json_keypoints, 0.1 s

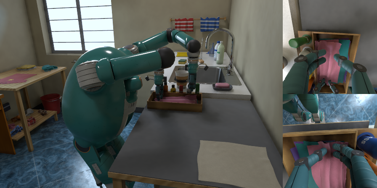R 227 229 33, -1 2 -100, -5 100 2, 14, tips 0 -16 146, 12 15 146, -12 15 146. L 421 232 107, 0 1 -100, 5 -100 -1, 19, tips 0 19 146, 12 -18 147, -12 -17 146. Base. Camera 516 -1000 524, -29 89 -35, 95 30 -4
{"right": {"points": [228.4, 227.2, 152.8, 228.4, 212.3, 32.6, 226.6, 246.2, 33.1], "thumb": [0.0, -16.2, 145.7], "index": [11.5, 14.7, 146.2], "middle": [-11.5, 15.0, 146.4]}, "left": {"points": [420.2, 231.2, 227.1, 421.7, 212.6, 107.0, 419.6, 251.6, 107.3], "thumb": [0.0, 18.6, 145.7], "index": [11.5, -17.6, 146.7], "middle": [-11.5, -17.3, 146.4]}, "base": [0.0, 0.0, 0.000]}

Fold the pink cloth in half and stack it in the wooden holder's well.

{"right": {"points": [228.4, 227.0, 149.6, 228.4, 211.9, 29.3, 226.5, 246.2, 30.0], "thumb": [0.0, -16.5, 145.3], "index": [11.5, 15.0, 146.3], "middle": [-11.5, 15.4, 146.5]}, "left": {"points": [420.3, 231.2, 227.1, 421.7, 212.6, 107.0, 419.6, 251.5, 107.2], "thumb": [0.0, 18.7, 145.1], "index": [11.5, -17.5, 146.7]}}
